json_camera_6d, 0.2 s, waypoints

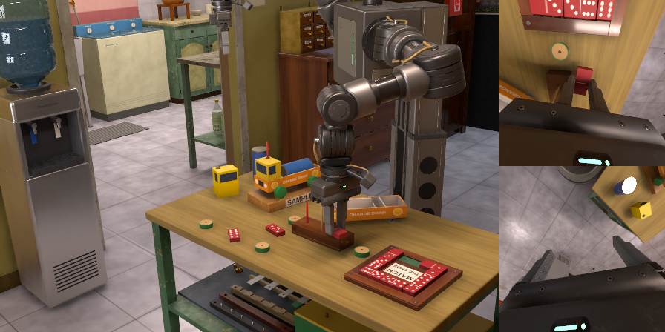R -81 -390 1898, 5 94 34, 10 33 -94, 110. L 198 140 1319, 5 94 34, -83 23 -52, 25. Base. Camera 666, -5 -94 -34
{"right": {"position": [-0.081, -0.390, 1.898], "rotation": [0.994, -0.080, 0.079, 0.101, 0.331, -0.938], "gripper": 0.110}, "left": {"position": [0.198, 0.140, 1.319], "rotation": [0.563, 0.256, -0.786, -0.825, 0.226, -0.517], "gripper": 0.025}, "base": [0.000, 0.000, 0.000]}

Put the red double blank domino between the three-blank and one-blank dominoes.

{"right": {"position": [-0.081, -0.390, 1.898], "rotation": [0.994, -0.079, 0.079, 0.101, 0.331, -0.938], "gripper": 0.110}, "left": {"position": [0.249, 0.146, 1.299], "rotation": [0.605, 0.244, -0.758, -0.795, 0.239, -0.558], "gripper": 0.000}, "base": [0.000, 0.000, 0.000]}
